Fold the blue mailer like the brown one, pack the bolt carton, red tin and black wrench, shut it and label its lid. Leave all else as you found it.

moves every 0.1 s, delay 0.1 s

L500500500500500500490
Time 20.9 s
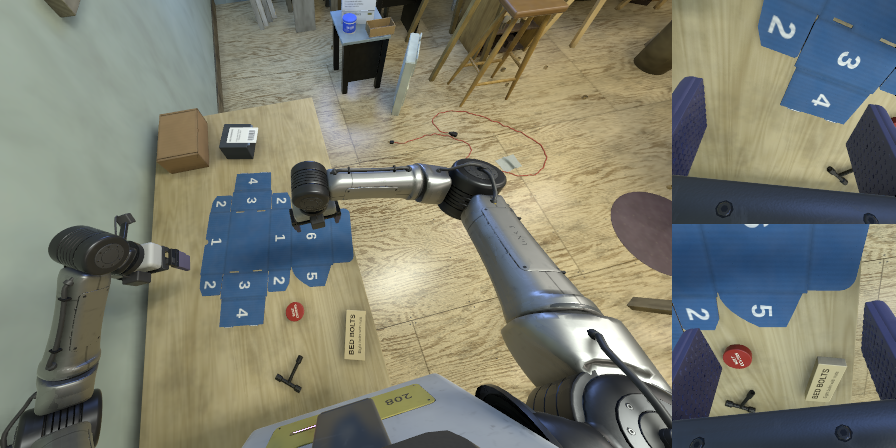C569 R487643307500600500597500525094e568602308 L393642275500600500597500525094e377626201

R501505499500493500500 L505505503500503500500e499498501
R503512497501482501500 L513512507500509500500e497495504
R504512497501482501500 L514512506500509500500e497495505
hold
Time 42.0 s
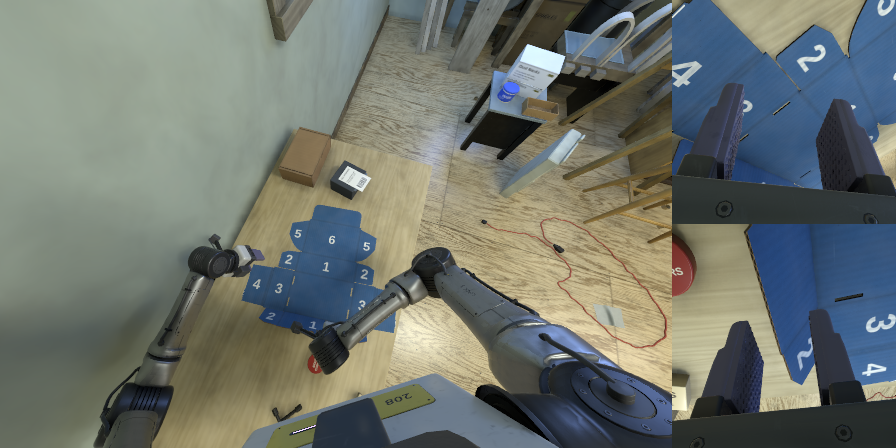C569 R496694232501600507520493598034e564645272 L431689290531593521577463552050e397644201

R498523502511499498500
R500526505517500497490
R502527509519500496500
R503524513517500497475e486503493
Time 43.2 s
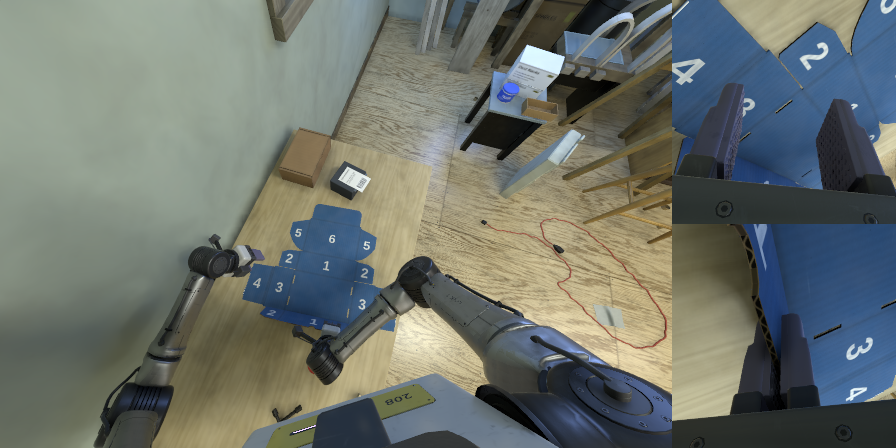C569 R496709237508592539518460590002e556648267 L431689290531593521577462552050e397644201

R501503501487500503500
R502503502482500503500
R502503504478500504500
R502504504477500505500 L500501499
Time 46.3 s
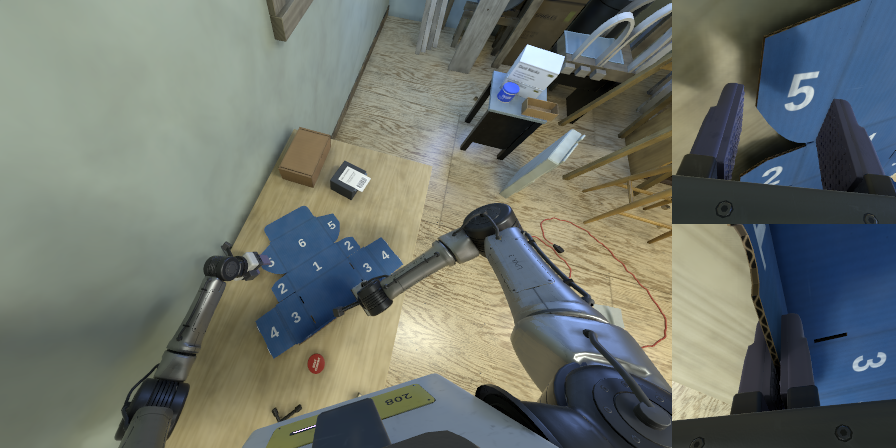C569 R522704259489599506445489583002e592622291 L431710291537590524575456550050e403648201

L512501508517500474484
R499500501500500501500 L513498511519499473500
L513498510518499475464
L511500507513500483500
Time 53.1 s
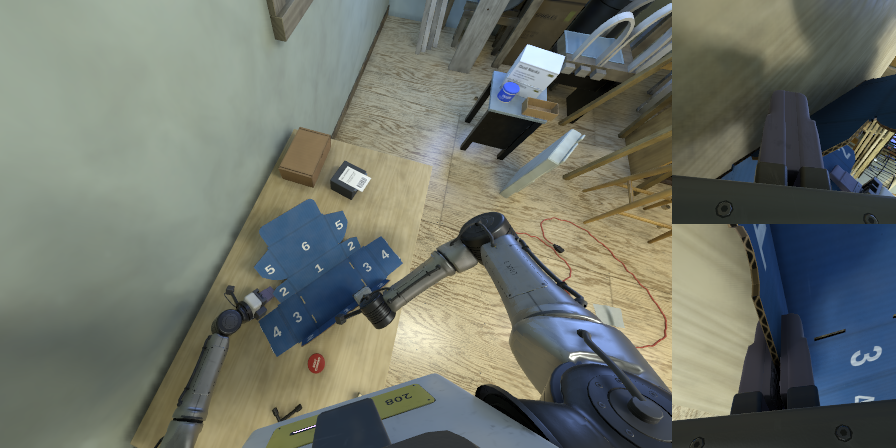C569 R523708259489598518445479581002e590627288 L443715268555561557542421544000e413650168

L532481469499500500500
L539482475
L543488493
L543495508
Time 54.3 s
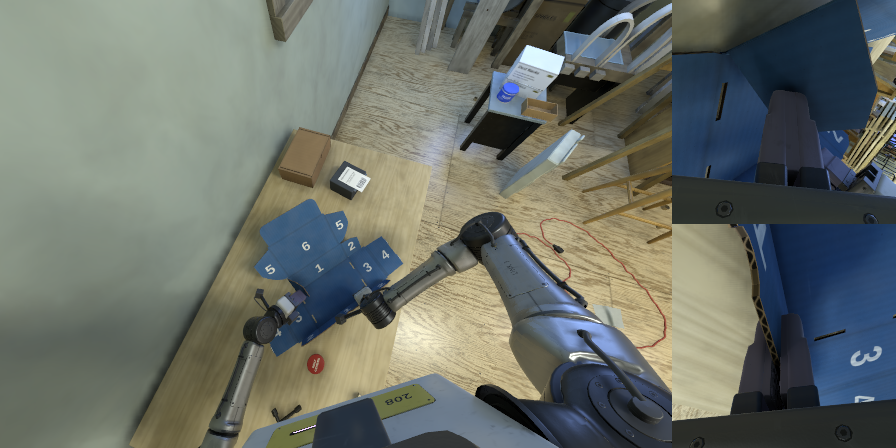C569 R523708259489598518445479581002e590627288 L470708264555562557542421545000e428652159

L486494441499507501500
L505500437499510501500
L515504436499511501500
L518506441499510501500
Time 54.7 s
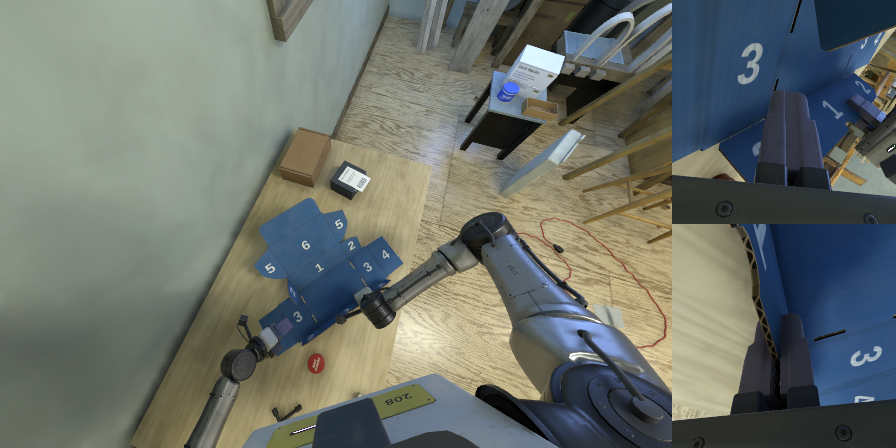C569 R523708259489598518445479581002e591627288 L461705237559563551547422541000e415639143

L525510451499508501500
L531513465
L534511489500502500500
L527506510
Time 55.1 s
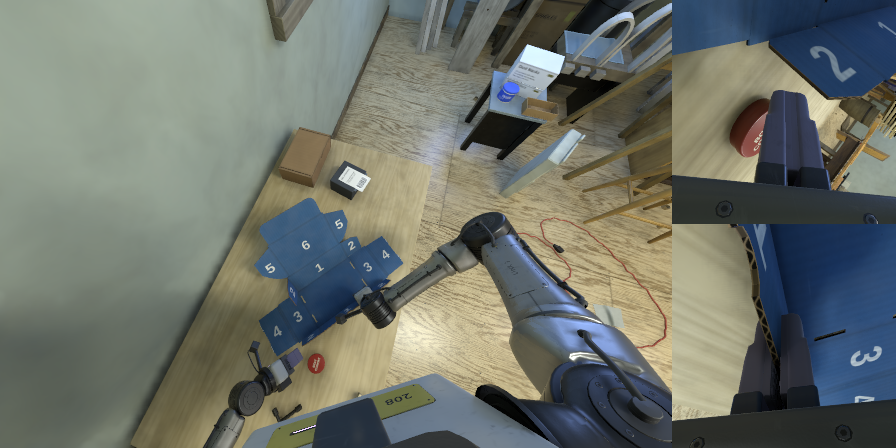C569 R523708259489598518445479581002e591627288 L471709216563564544553423537000e415633135

L504499524
L482494528
L478491537e495512519
L489491545e504519525
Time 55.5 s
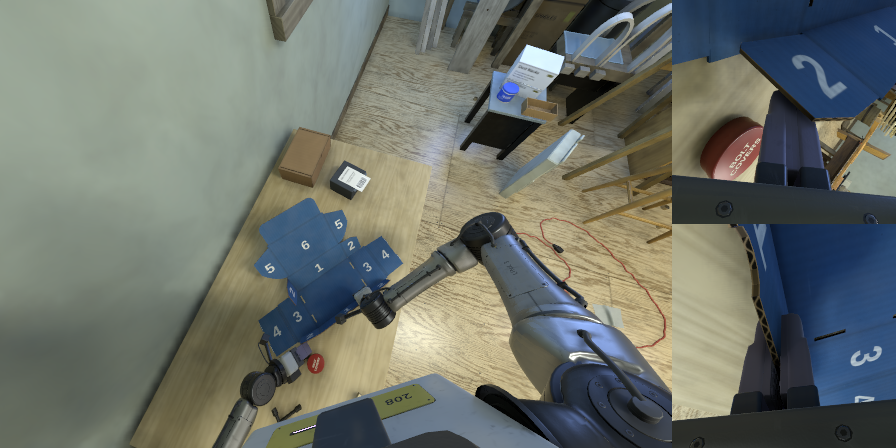C569 R523708259489598518445479581002e590627288 L475709224563564543553423536000e419638139

L506492547
L518495541
L525498528
L525500516
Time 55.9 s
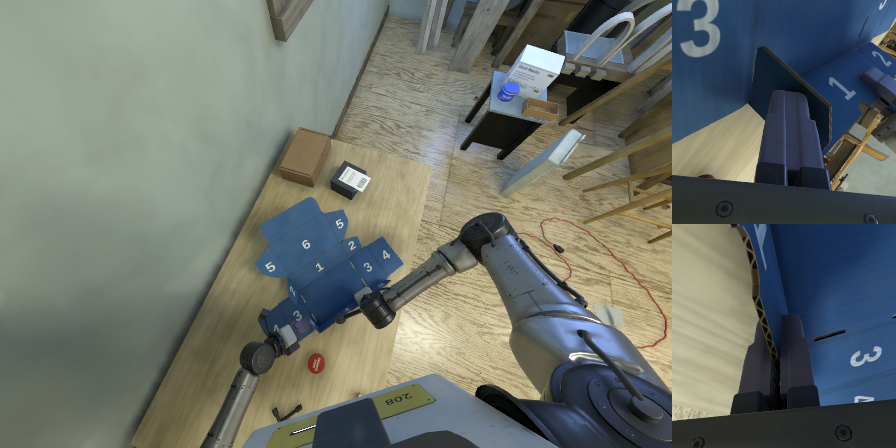C569 R523708259489598518446479582002e590627288 L476706243564564543553423536000e425647150

L523501508
L521502504
L513501501
hold
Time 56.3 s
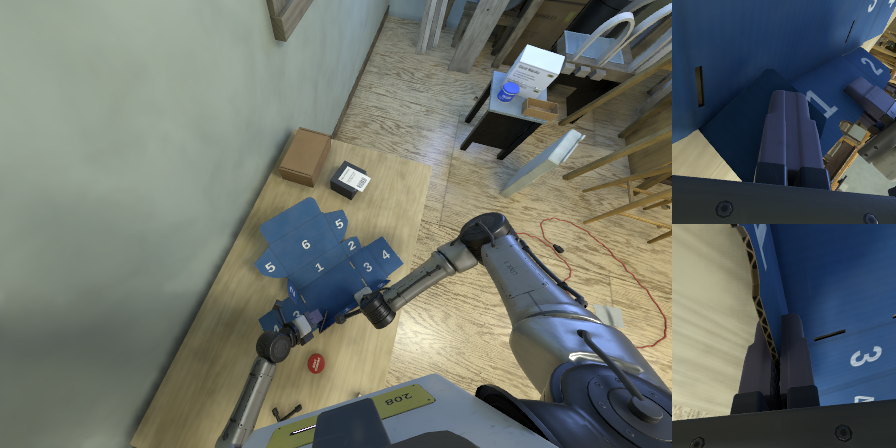C569 R523708259489598518446479581002e590627288 L486706247564564543553423536000e433651153

L500500499
hold
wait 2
L499501499
L499501498
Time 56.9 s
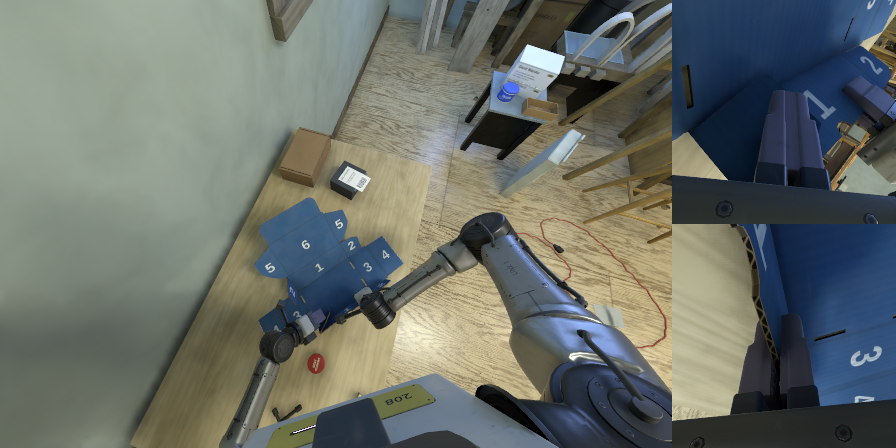C569 R523708259489598518446479581002e591627288 L487706247564564543553423536000e434651153

hold
hold
hold
R500505500 L483493491
R500505500500499501500 L465485483
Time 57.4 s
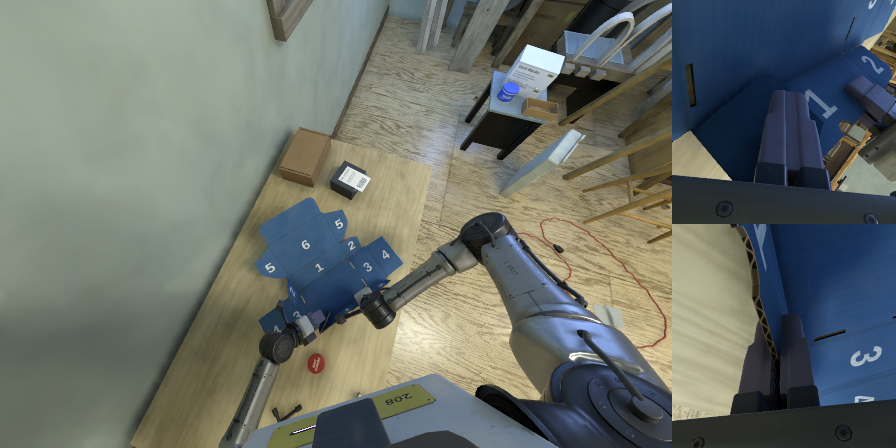C569 R523708259489598518446479581002e591627288 L487707247564564543553423536000e434651153

R500506499505499505500 L455474482500503503500
R502507497511499509528e509509488 L460467488501507505510
R503508495514500511500 L478474494502514510507
R503506495513500509500 L496487499503522516509
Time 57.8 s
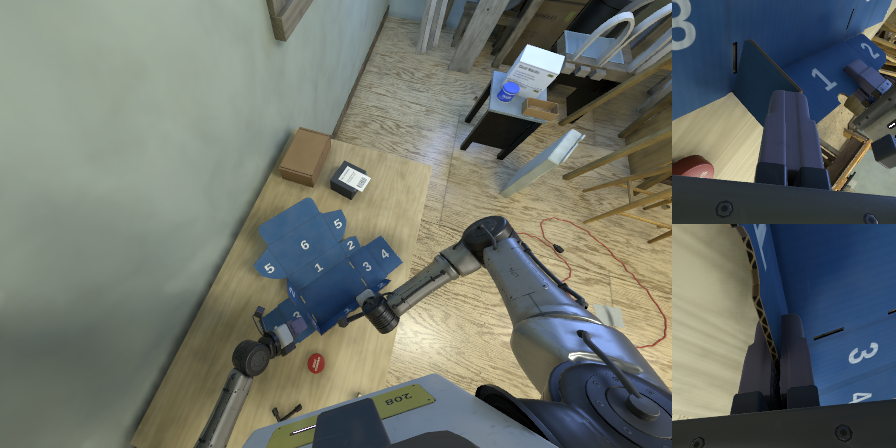C569 R523708258484596524446471579002e593628286 L473698241563566541556425534000e418643147

R504498494503500502500 L507496502504525519500
R505485495491501496518 L509498503503526519509
R509475496482503492500 L509499503503526519500
R515472496476507490497 L509500504503525519503
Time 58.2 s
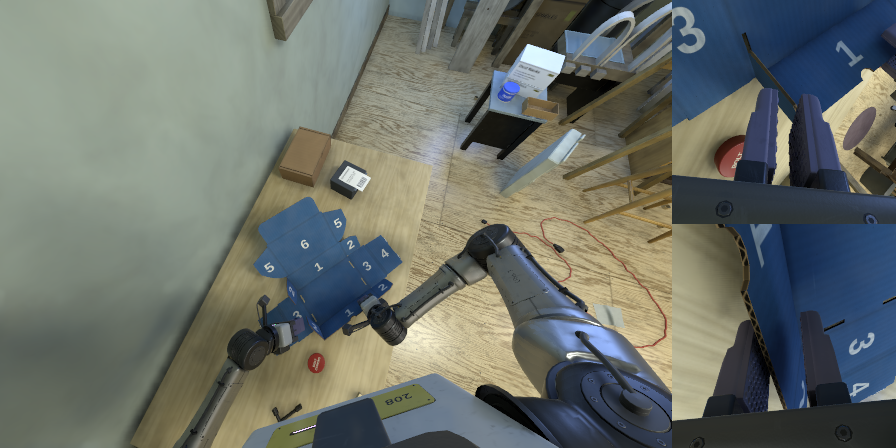C569 R525707255479592532448462577028e596630283 L472693241555580523582443505013e411645157

R519478500475513494500e520471514 L510499503503525518500e503512530
R522487506477519499493e530472505 L510499502503525518505
R524493510479523502500e537473498 L513501500503526519500
R524495511480524503497e537475493 L518503498503526519505
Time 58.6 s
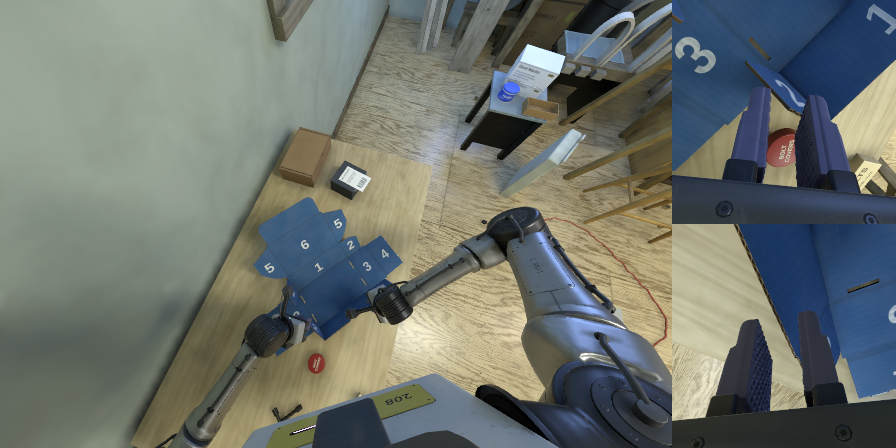C569 R532698256489599501462495592021e605618288 L476692242537592510590468470021e412650170

R524496511481524504500e534475492 L525506494503525518500
R523496511481524504496e531476491 L532508489503525518505
R521497511481524503500 L535510487503523517500
R518498511481524504496 L534510487503520515503
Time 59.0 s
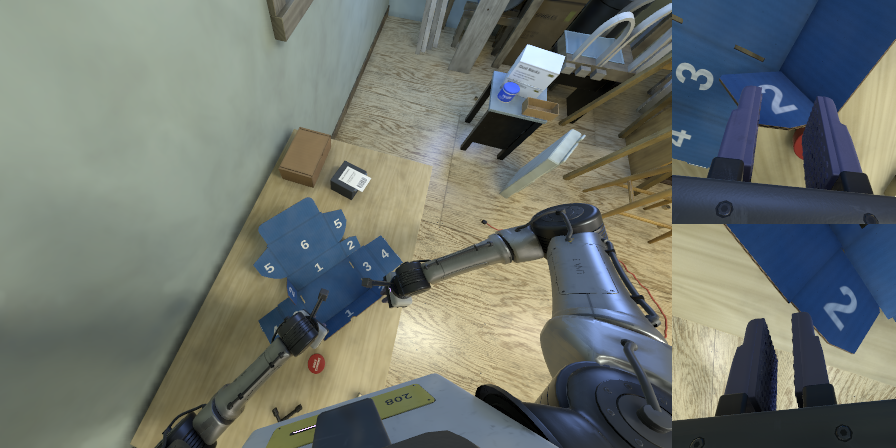C569 R542696260479595478496522598014e619607285 L486695239512599505577494436031e420655182

R515500510481523504500 L528509489502516512500
R514502509480523503500 L522506492502512509500
R512503510480524503500 L511503495501507505500
R511503510481524504496 L503501498
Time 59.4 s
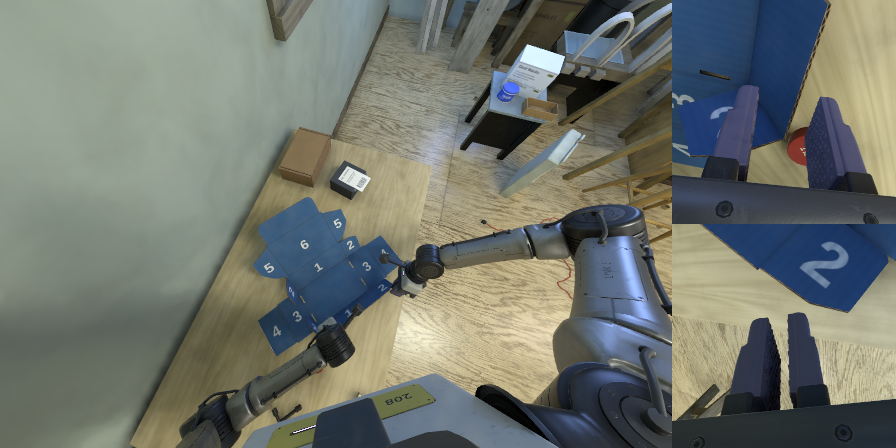C569 R550696265464585462527549583010e627601281 L498698235495600509558510419034e431659189

R510503509481524504500
R510505509481523503495
R507515508484520503500
R503525505488515503500
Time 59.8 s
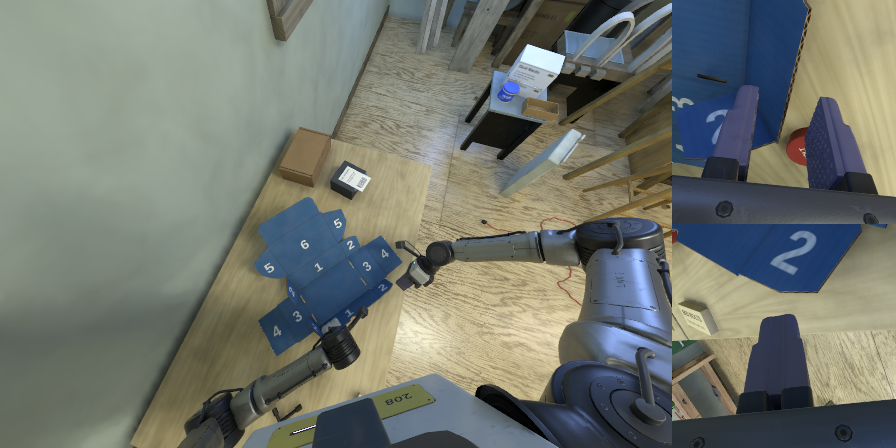C569 R554697269445571456548570552000e632603274 L499698234494599509556511418034e431659189

R499528500493509502500
R497526498
R498516498
hold
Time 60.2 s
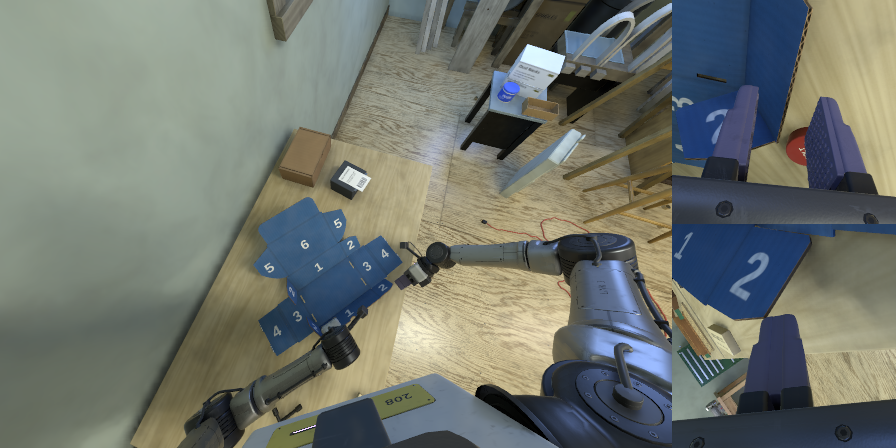C569 R555707270436564457553577536000e628613271 L499698234494599509556511418034e432659189

hold
hold
R500500501 L501514502507500505500
R500500502 L500527504515500510490
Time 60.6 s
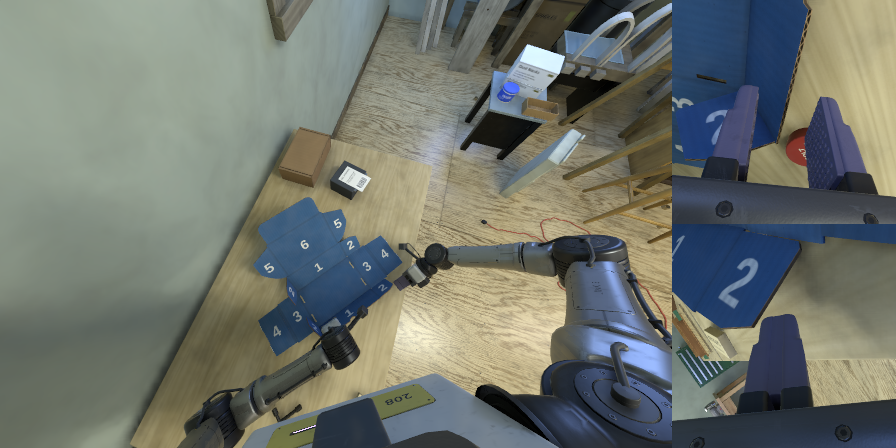C569 R555709270436564457553577536000e628614271 L499699234494599509556511418034e431659189

R501500502 L496529509522500515500
R500500502 L491523514524500517475
R499500502 L493512511516501511500
R500500502 L498504504506501504481
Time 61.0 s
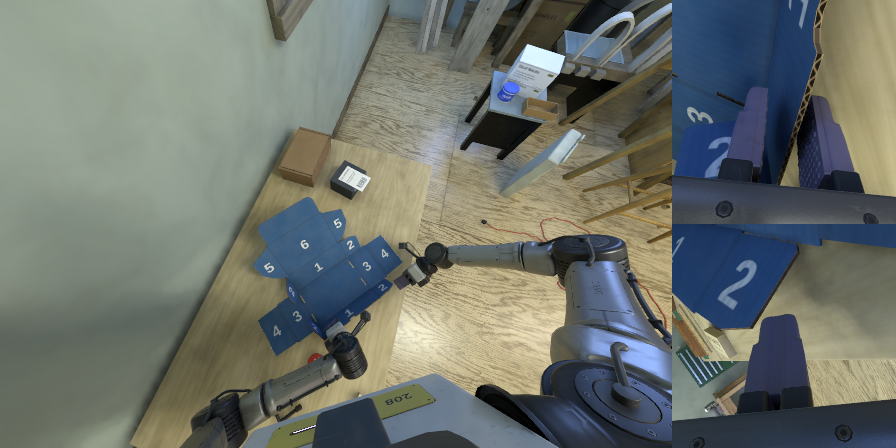C569 R555710271437564457553577537000e628614271 L497710238475590536551544426019e434659189

L499500501500500500500
L500500500497500498500
R500500500 L498499502492500494500
L497498504486500490500
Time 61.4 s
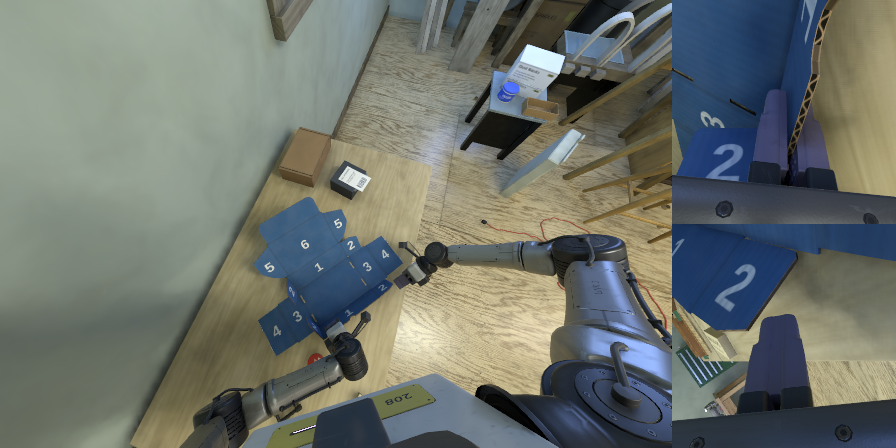C569 R555710271437564457553577537000e628614271 L497710239473588540549548427003e434660190

L496498505484500489500
L496499505485499490500
L498500503491499494500e493499506
hold
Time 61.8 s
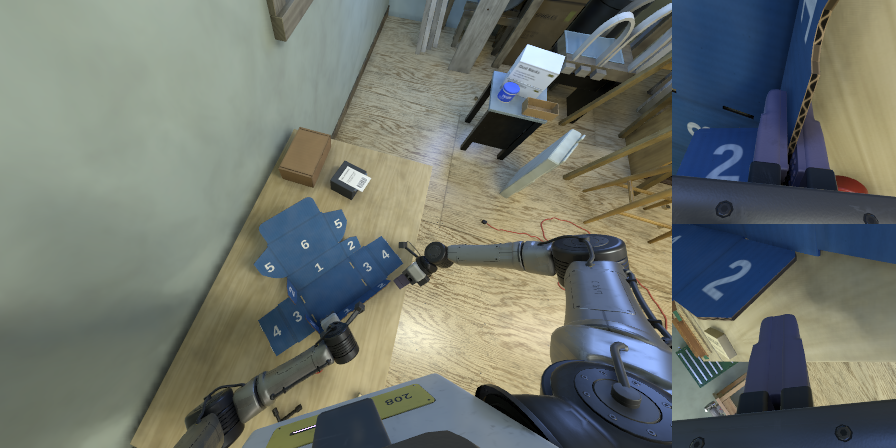C569 R555710272436564457553577537000e628614271 L495709241486597520554524420003e431659192

hold
R488502491e494502505 L500501499500500500500
R475503486
R474499503
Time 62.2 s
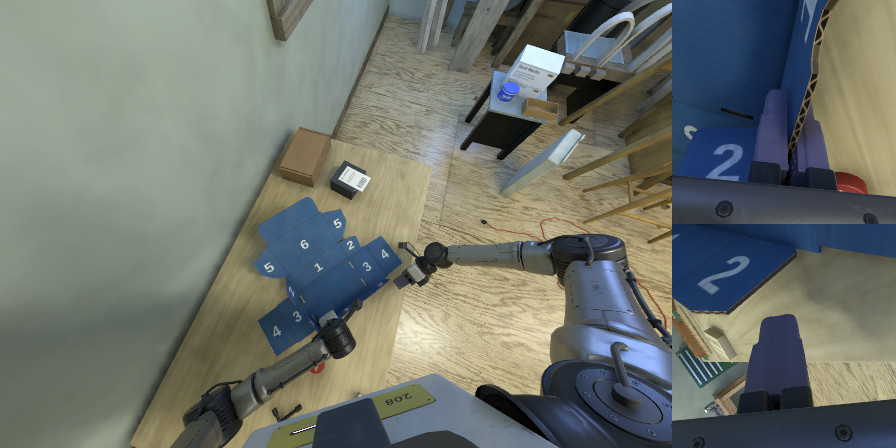C569 R553710270437564457553577536000e627614272 L495709241488598517555521419003e430659193

R479494524
R473491533
R461491527e474502523
R454492511
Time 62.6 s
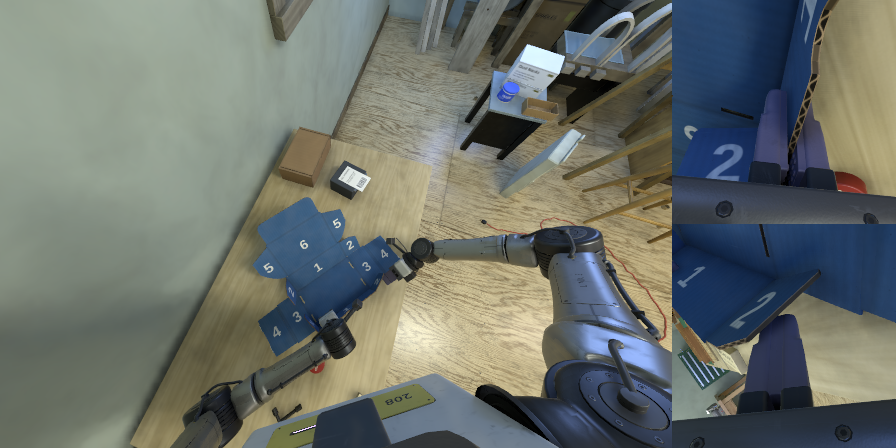C569 R542708276437564457553577537000e620616277 L495709241488598517556521420003e430659193

R455495496
R465498486
R476500483
R484501481
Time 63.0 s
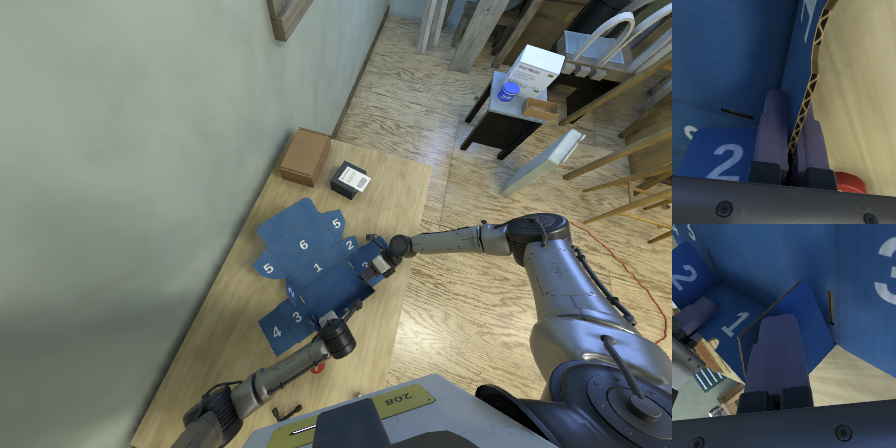C569 R524706277437564457553577537000e610618285 L495709241488598517556521420003e430659193

R491501482
R507497499e505495501
R524491519
R535488533
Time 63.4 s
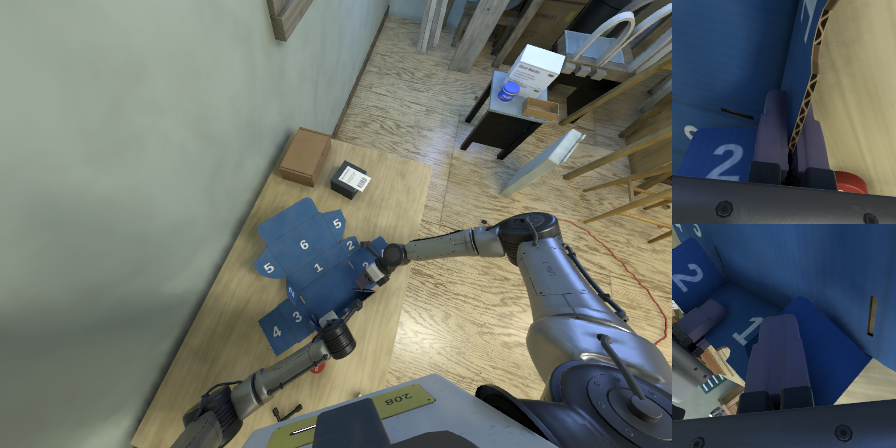C569 R521706272436564457553577537000e608618286 L495709241488598518555521419003e430659193

R534490539499501500500
R520498546499504500500
R504507550499507501500e489506504
R492513552500508502500e477513507
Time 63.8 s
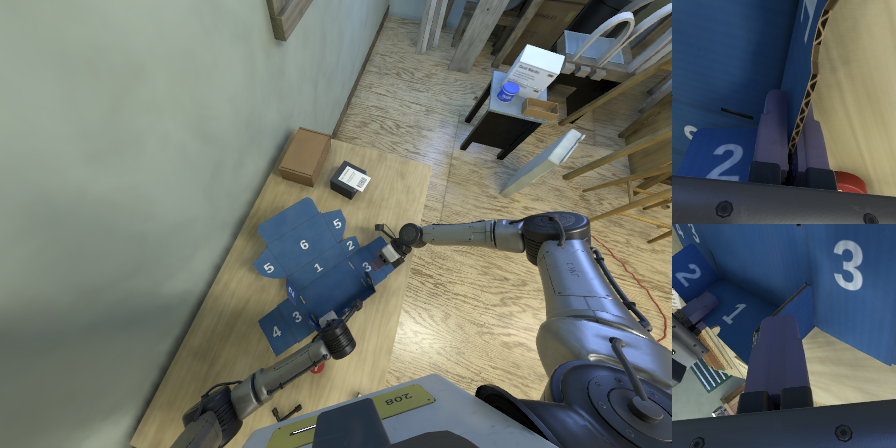C569 R533702289436564458554577534000e615614284 L495709241488598517555521419003e430659193

R487515552500509501500e470517507
R485517550499509501500e465519506
R483517546500509501500e462523503
R477517538500506501500e457523502
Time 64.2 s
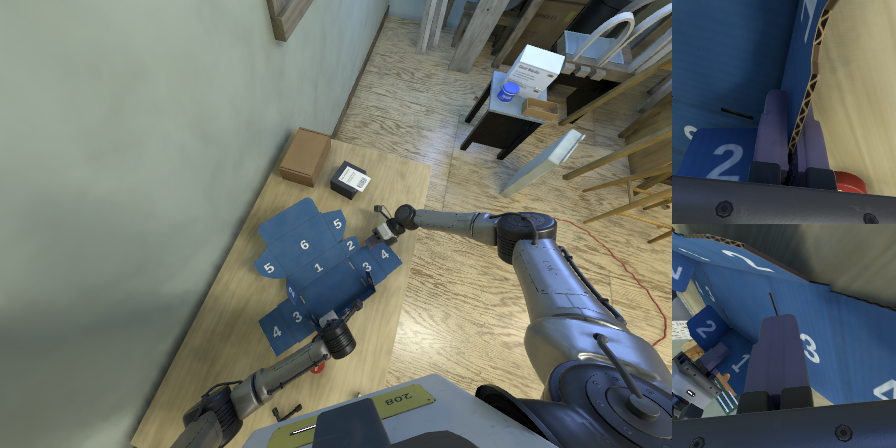C569 R529708311429562466556579527000e603621287 L495710241488598517555521419003e430659193

R471516525500503500500
R467511506
R472505488
R494495476
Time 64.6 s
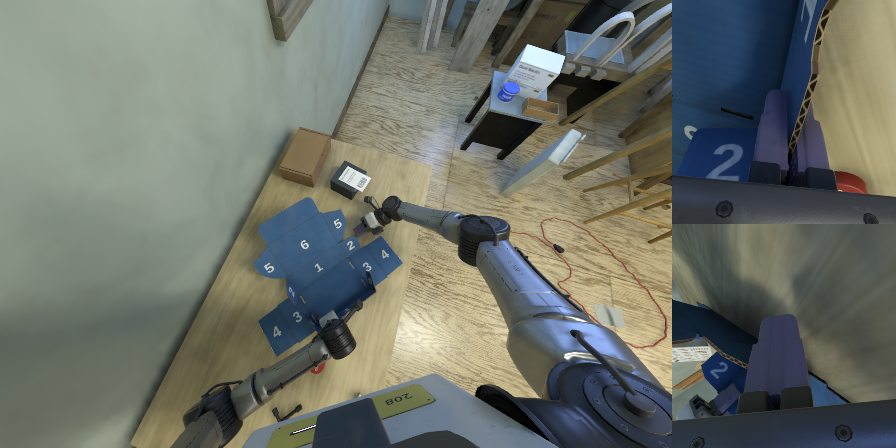C569 R518714322427561470556579523000e586629288 L495709241488598517555521419003e430659193

R514485469
R517482459e547482494
R508481455e539482495
R491486457
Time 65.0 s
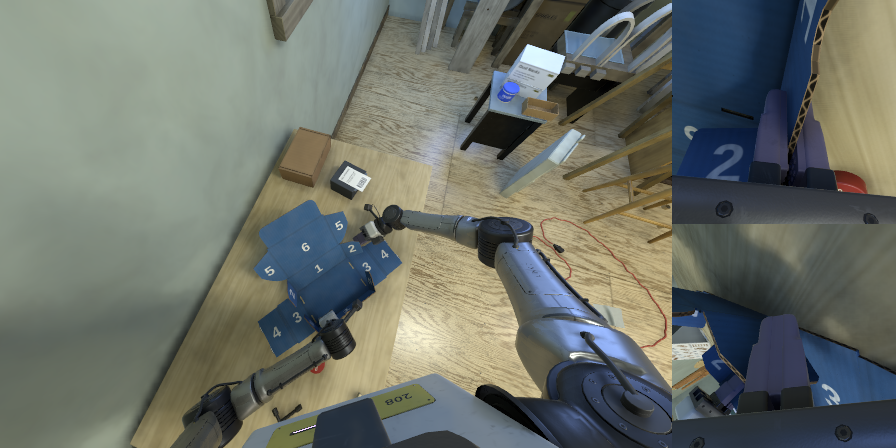C569 R519709309427562470557579523000e599625286 L495709241488598517555521419003e430659193

R477493462
R471501473
R472507482
R477510490
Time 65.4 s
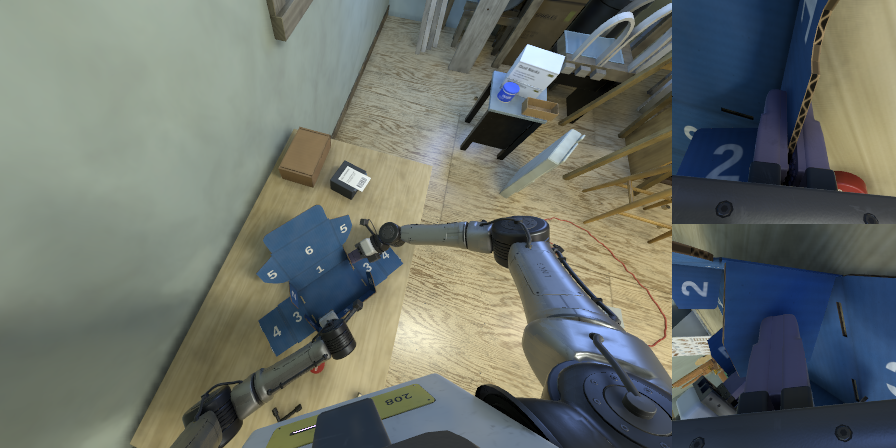C569 R512706294427562470557579523000e603623285 L495709241488598517555521419003e430659193

R485509495
R509501508e503497501
R535492519
R555488526502499497500
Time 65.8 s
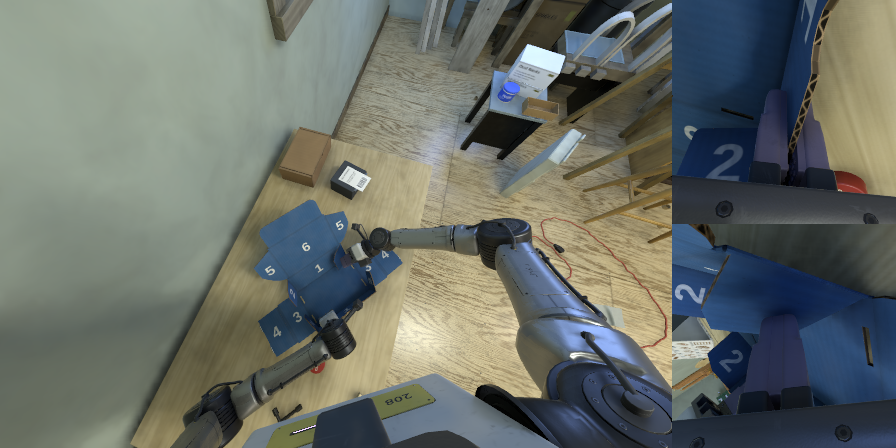C569 R507709292427561470557579523000e599626285 L495709241488598517555521419003e430659193

R562490524504497492500e533472502
R564497523508493485500e525465509
R566503522512491478500e517462515
R564507521513490476500e510463516
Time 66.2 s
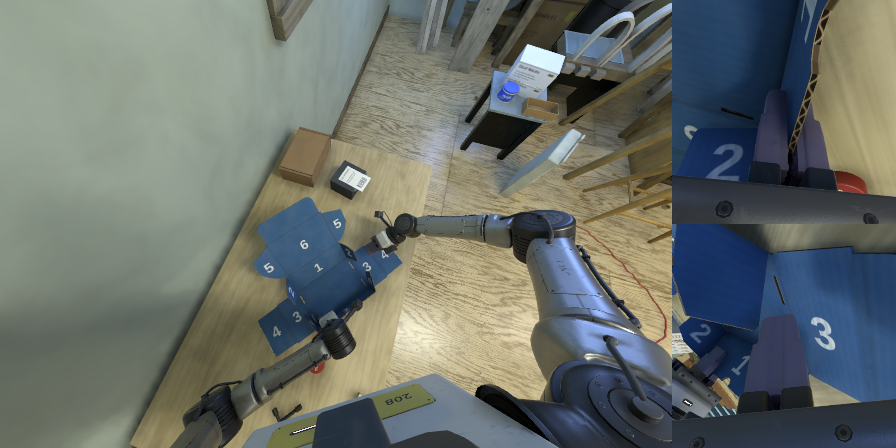C569 R533705302436572471564570531000e612614286 L495709241488598517555521419003e430659193

R558510519513490477500
R543517514510492482500
R528523509506495488500
R513518504503498493500
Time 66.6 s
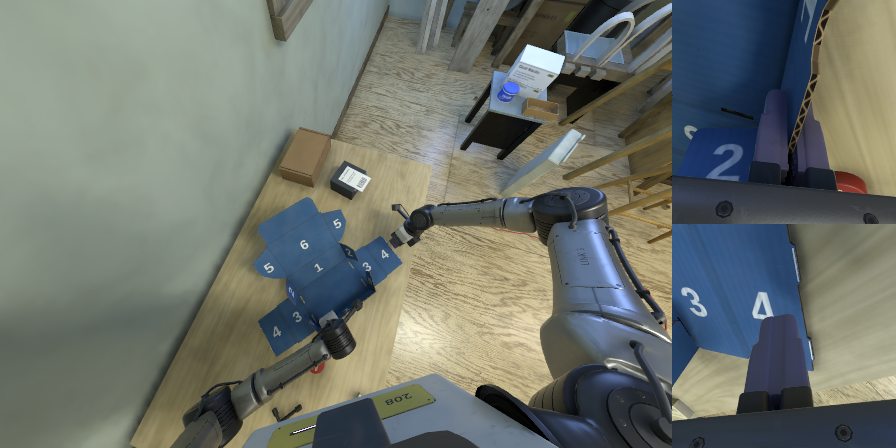C569 R557709310466592479576540550000e614603291 L495709241488598517555521419003e430659193

hold
hold
hold
R499503499499500502500 L500496500501500498500
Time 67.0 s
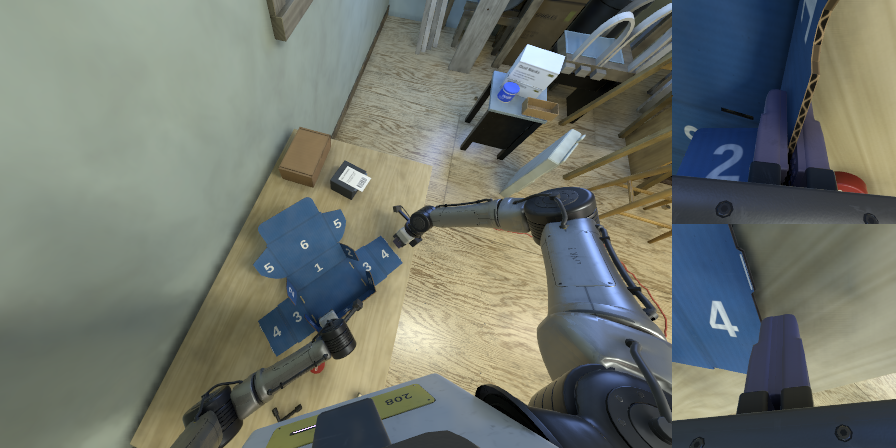C569 R560714311472594481578534553000e612604292 L495709241488598517555521419003e430659193

R497507498498500504500 L500492499502500496500
R496508496497500505500 L500491500503500495500
R494507496496500505500 L500492500502500496500
R491504494496500505500 L501495501
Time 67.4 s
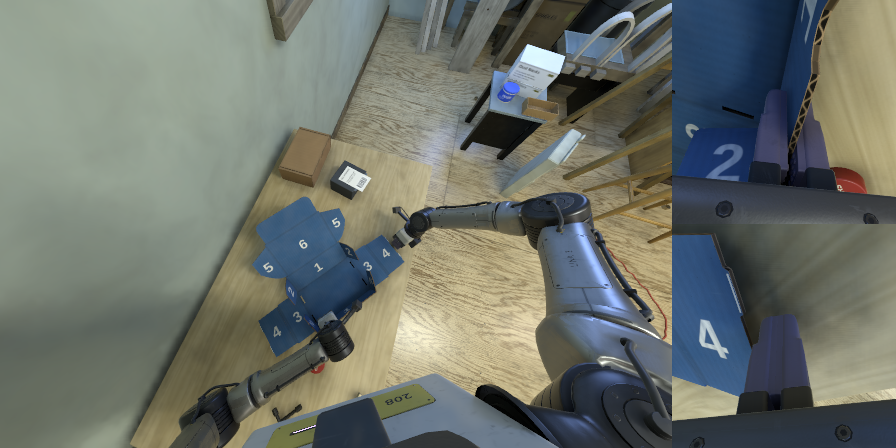C569 R559716310467592478576539552000e612608290 L495707241492598520556521420003e428658191

R487501492496500506500 L501498501501500499500
R489492492496499506500
R492483494496500506500 L500501500
R493476495497500504500e509486502 L501504500499501500500
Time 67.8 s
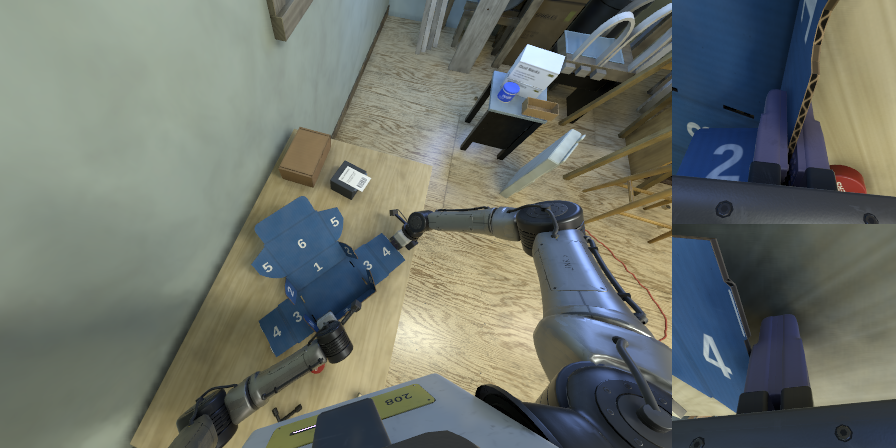C569 R555716307460588473572548549000e612611288 L495705241493598520557521420003e428658191

R493475495498500502500 L501508500498501502500
R491475495 L500510500497501504500
R490475492500500501500 L499509499497501504500
R483469486 L499505499
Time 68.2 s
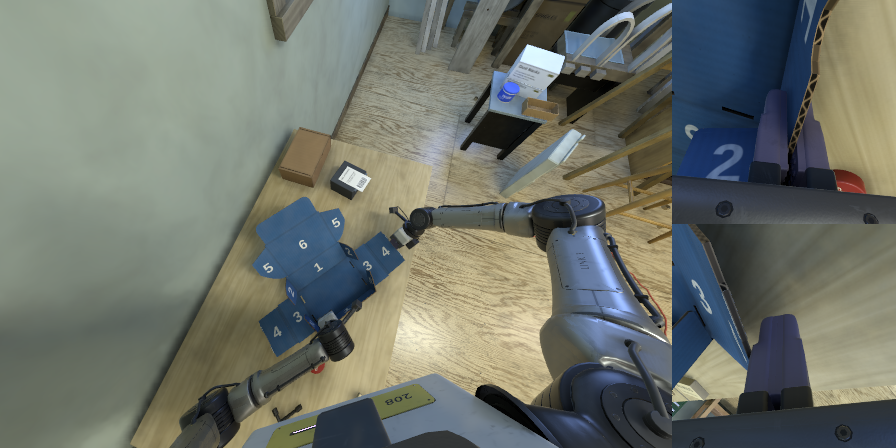C569 R551706305457585470570553548000e616605289 L495708241490598519556521420003e429659192

R476464480e504477508
R470465476e497478512
R467470476
R464477475
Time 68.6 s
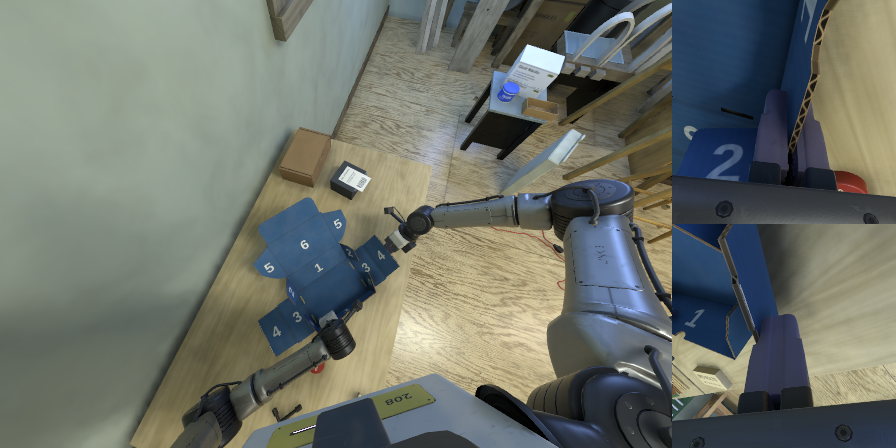C569 R542691297456585471570553548000e618595292 L495709241488598517555521419003e430659192

R463483474
R466490476
R476495483e482502510
R504500502
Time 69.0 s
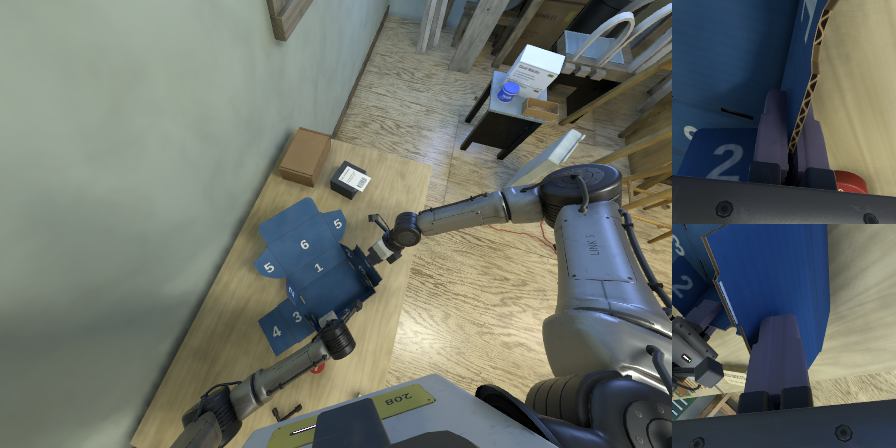C569 R527684287456585471570553548000e611593298 L495709241488598517555521419003e430659192

R532504522
R547512532
R546516531500499500513
R533505524500498500500
